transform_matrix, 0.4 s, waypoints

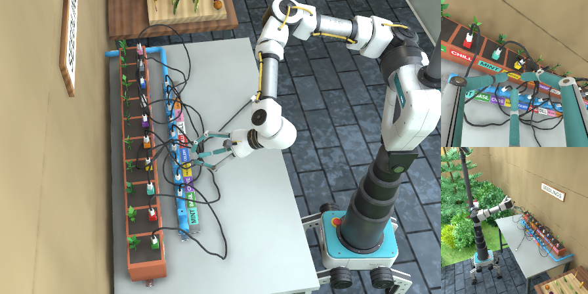R 657 93 1058, 79 -17 -58, -10 -98 15, 26, tips 0 -20 200, 17 10 199, -17 10 200. Base. Camera 592 1041 2294, 0 -62 -78, -100 0 0
matrix: 0.598 -0.103 0.795 0.657 0.059 -0.983 -0.172 0.093 0.800 0.149 -0.582 1.058; gripper: 0.026; thumb: 0.000 -0.020 0.200; index: 0.017 0.010 0.199; middle: -0.017 0.010 0.200
base: 0.000 0.000 0.000

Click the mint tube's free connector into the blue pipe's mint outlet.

matrix: 0.597 -0.103 0.796 0.657 0.055 -0.984 -0.169 0.087 0.800 0.145 -0.582 1.059; thumb: 0.000 -0.020 0.199; middle: -0.017 0.010 0.199
base: 0.000 -0.003 0.000
